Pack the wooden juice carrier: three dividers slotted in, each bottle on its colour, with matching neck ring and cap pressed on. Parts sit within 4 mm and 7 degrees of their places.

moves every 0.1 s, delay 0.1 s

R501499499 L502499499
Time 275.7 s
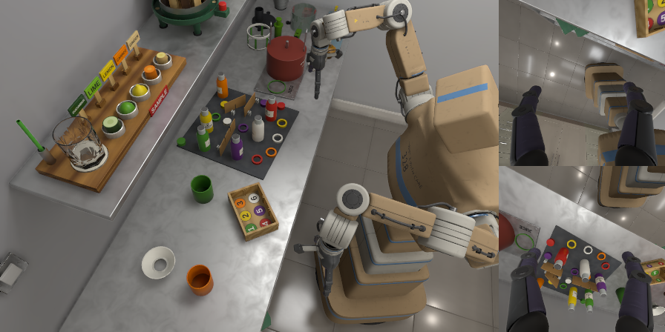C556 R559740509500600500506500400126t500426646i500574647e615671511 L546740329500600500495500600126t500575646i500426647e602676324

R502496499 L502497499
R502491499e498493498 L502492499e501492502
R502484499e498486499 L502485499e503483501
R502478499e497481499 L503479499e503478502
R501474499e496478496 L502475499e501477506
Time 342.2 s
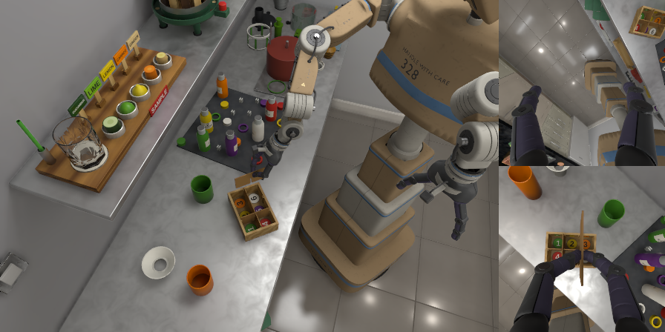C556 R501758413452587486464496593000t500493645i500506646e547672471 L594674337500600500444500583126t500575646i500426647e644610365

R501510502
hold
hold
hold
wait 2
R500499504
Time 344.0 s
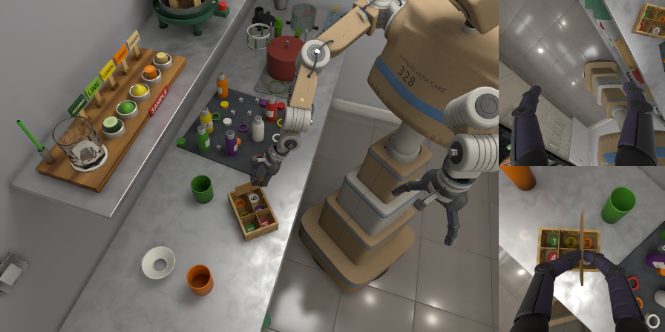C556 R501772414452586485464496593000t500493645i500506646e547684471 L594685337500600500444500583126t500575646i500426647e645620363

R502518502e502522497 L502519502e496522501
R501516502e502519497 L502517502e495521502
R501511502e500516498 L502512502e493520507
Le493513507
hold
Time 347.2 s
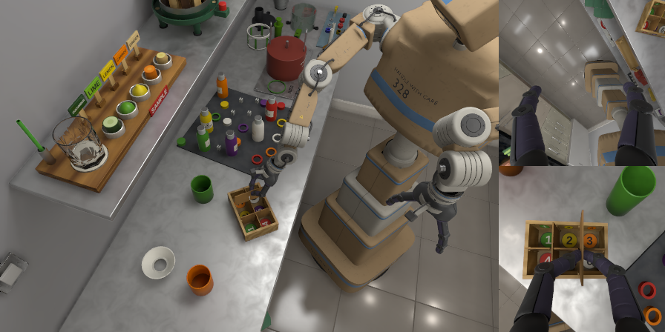C556 R500785413452587487466496594000t500494645i500506646e551697467 L594694337500600500444500583126t500575646i500426647e644629365

R501504502
R501502502
R501502502
R501502502
R502502503
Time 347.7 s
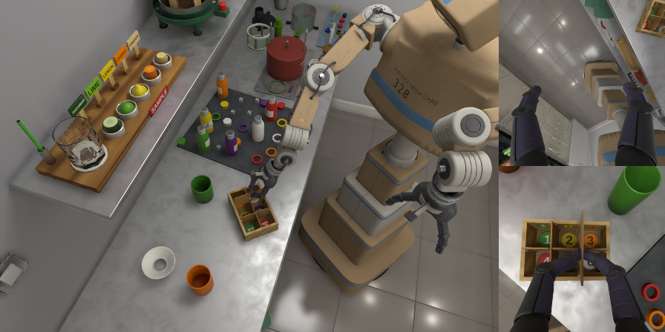C556 R500788413452587487466496594000t500494645i500506646e553699466 L594694337500600500444500583126t500575646i500426647e644629365

R502501503
hold
hold
R502503503498500501500
R503507503497500501500
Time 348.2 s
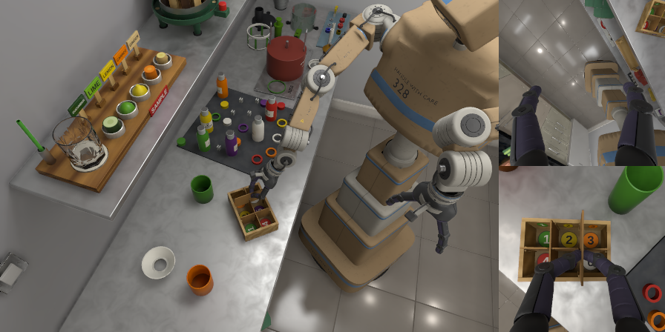C556 R500789413452587486466496594000t500494645i500506646e553700467 L594694337500600500444500583126t500575646i500426647e644629365

R503509503
R502508503
R501505502499500500500
hold
hold
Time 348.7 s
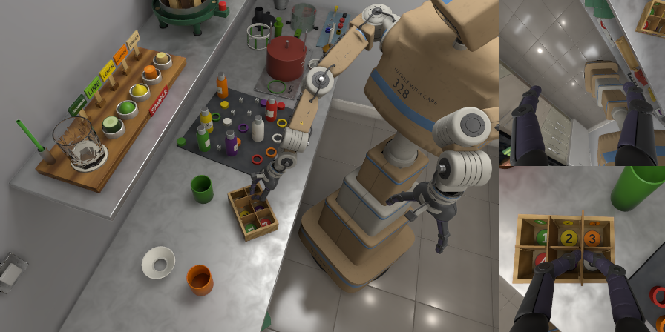C556 R500793413452586484466498594000t500494645i500506646e553703467 L594694337500600500444500583126t500575646i500426647e644629365

hold
R501502502501500499500
R500505502501500498500
R501507501500500498500
R501509502
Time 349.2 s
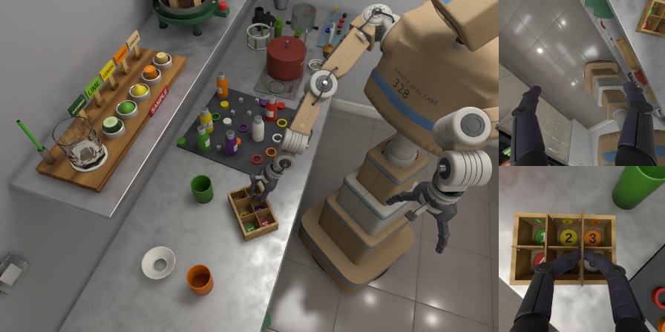C556 R500796413453587485466498594000t500494645i500506646e558706464 L594694337500600500444500583126t500575646i500426647e644629365

R501510503
R502506503e517515495 Le496503502
R503505503e513511498
R503501503500500500500e506506501
Re501503501
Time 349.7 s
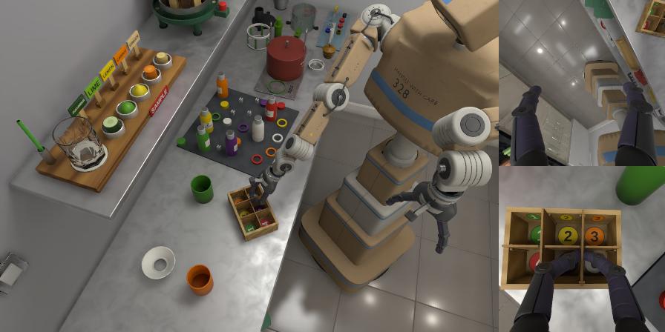C556 R500800413454587485466498594000t500494645i500506646e566713461 L594694337500600500444500583126t500575646i500426647e644629365

R503500504
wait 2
Rt500518490i500471481
Rt500508497i500487494
Rt500499500i500501500
Rt500497500i500503500
Rt500495500i500504500
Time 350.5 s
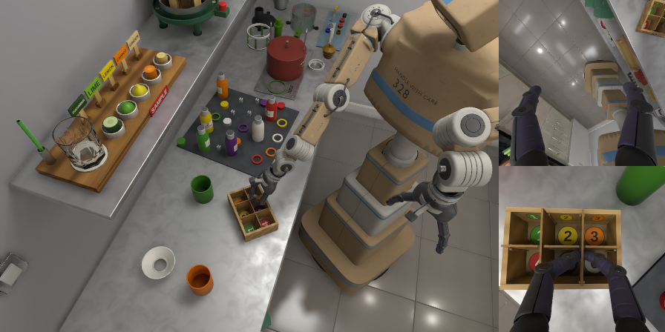C556 R500800413454587485466498594000t500492645i500509646e566713461 L594694337500600500444500583126t500575646i500426647e644629365

Rt500491500i500509500
Rt500492500
hold
Ri500502500
R501492503t500500501e492491500
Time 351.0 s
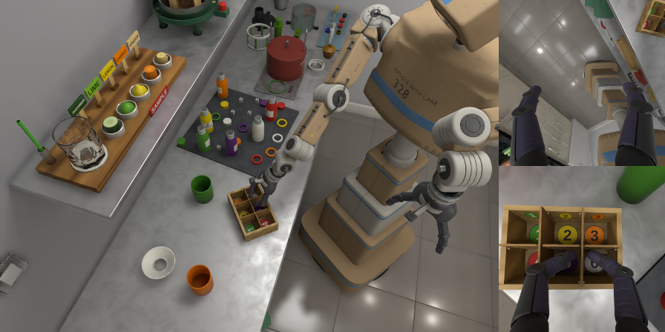C556 R500800413454587485466498594018t500482645i500517646e566713461 L594694337500600500444500583126t500575646i500426647e644629365

R501485504t500495501i500505501e478479504
R501475505t500489500i500511500e465468512
R501467505t500490500e465466516
R497469517i500507500e466469524
R493475532500499499500e465472533
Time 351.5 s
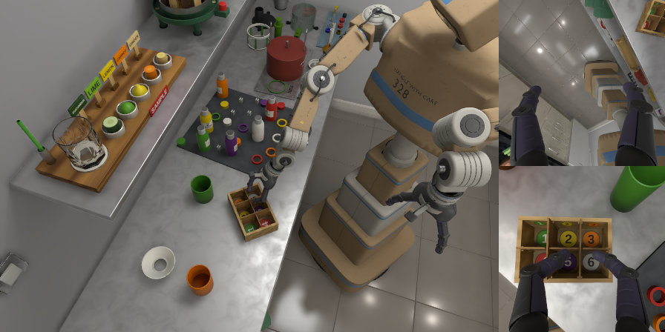C556 R499789416453587485466498594038t500472646i500527646e549697470 L594694337500600500444500583126t500575646i500426647e644629365

R488480545e466476543
R486484551500499499500
R485485554500499500500
R485486554500499500500
R484486553500498500500
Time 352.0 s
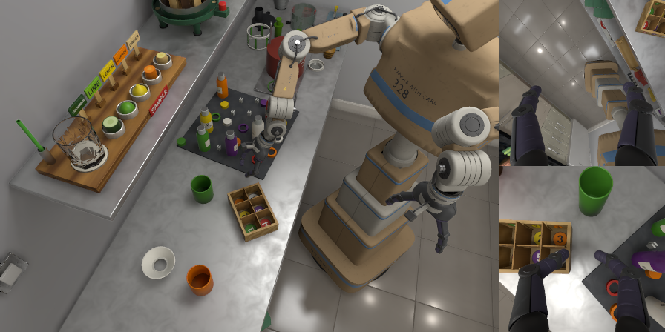C556 R491779441453587483464499593039t500472646i500528647e534685497 L594694338500600500444500583126t500575646i500426647e644629365

R484486554
R484488553500499500500e495496553
R484489553499499500500
R485492551
R486495548500499500500
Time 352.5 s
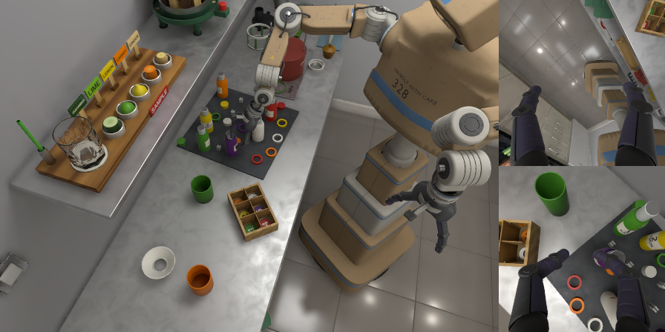C556 R482774467453586481462500592039t500472646i500528647e532681521 L594694338500600500444500583126t500575646i500426647e644629365

R490501536500499500500
R494506521e503508515
R498505508e501509504
R501501502e500504500
Re500503499
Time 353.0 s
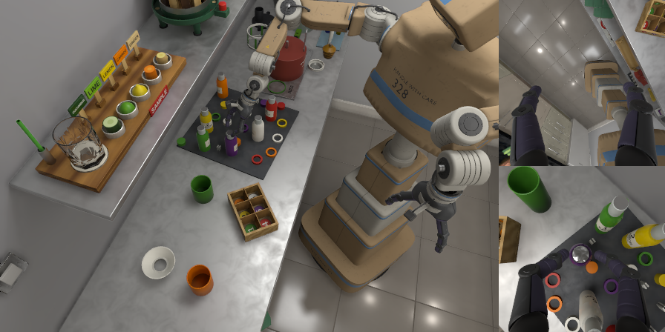C556 R478776481454586480461500592039t500472646i500528647e534683534 L594694338500600500443500582126t500575646i500426647e644630365

hold
hold
hold
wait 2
R502498497
hold
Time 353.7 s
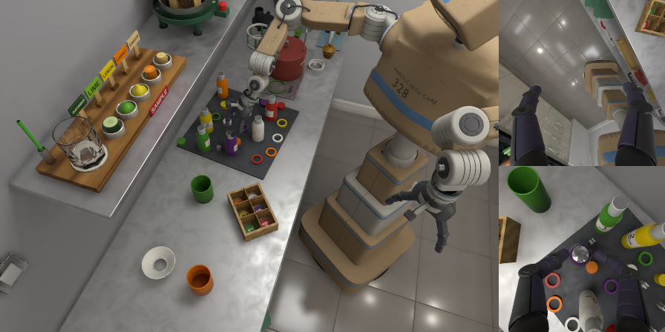C556 R478776481454586480461500592039t500472646i500528647e534683535 L594694338500600500444500583126t500575646i500426647e644629365

hold
hold
R501506500
R501513500
R501514499
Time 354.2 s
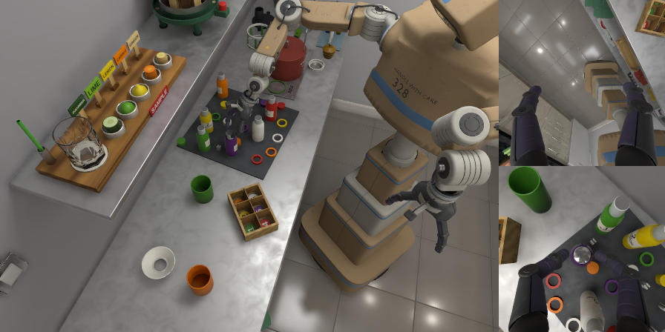C556 R478777480454586480461500592039t500472646i500528647e534684534 L594694338500600500444500583126t500575646i500426647e644629365

R502511499
R502505500
hold
hold
Rt500505500i500495500
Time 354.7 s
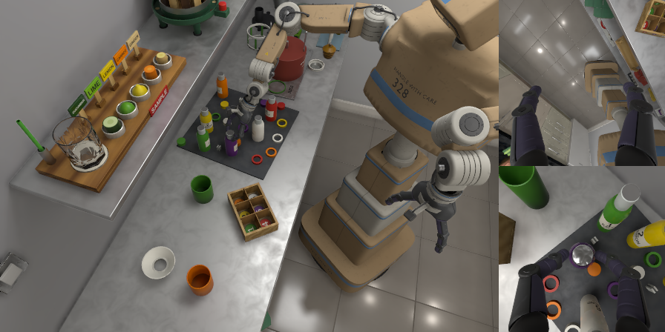C556 R478783480454586480461500592039t500472646i500528647e534687532 L594694338500600500444500583126t500575646i500426647e644629365

hold
Rt500505500i500495500
Rt500505500i500495500
Rt500505500i500495500
Rt500502500i500499500
Rt500508497i500486495
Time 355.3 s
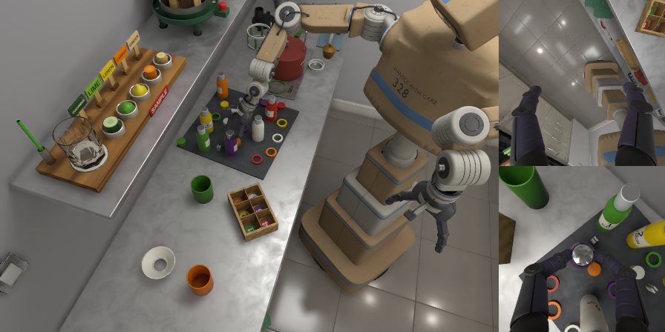C556 R478783480454586480461500592025t500480646i500521646e534687532 L594694338500600500444500583126t500575646i500426647e644629365

Rt500517492i500473488
Rt500524488i500463481
R502493500t500523489i500465482
R502487499i500465482
R502478498t500523490
R504470495
R509469483
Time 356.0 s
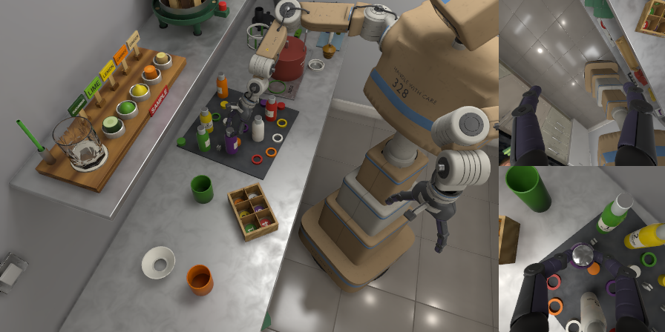C556 R478775479454586480461500592024t500481645i500521646e534683534 L594694338500600500444500583126t500575646i500426647e644629365

R513471470
R517478460e494488468
R519483454
R520488453500501500500
R521490452
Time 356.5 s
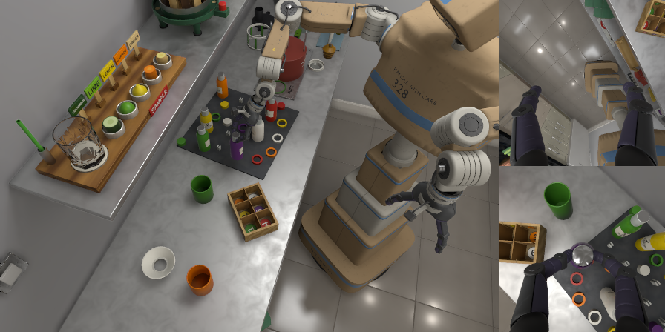C556 R486765458454586480461500592024t500481645i500521646e532678519 L594694337500600500444500583126t500575646i500426647e644629365

R522493453
R522494452500501500500
R521496453
R521496452
R521495452
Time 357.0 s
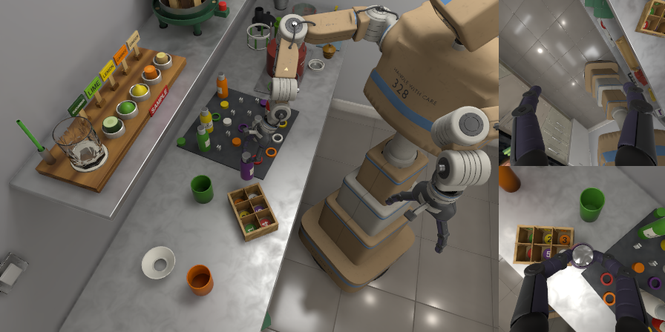C556 R497763432454587481463500593024t500481645i500521646e534678494 L594694337500600500444500583126t500575646i500426647e644629365

R521495453500501500500
R521496455
R519496461
R513496472
R508497484
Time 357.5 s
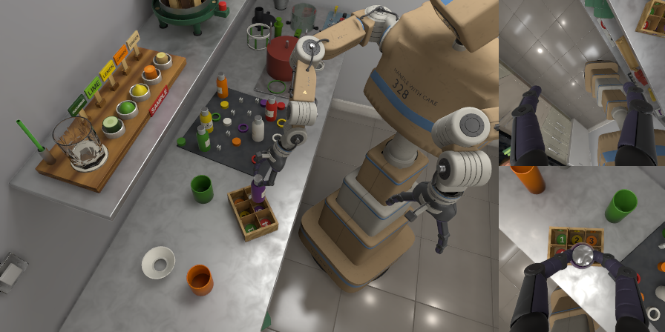C556 R506762409454587482464500593024t500481645i500521646e545680472 L594694337500600500444500583126t500575646i500426647e644629365

R504497494
hold
R501498502
hold
hold
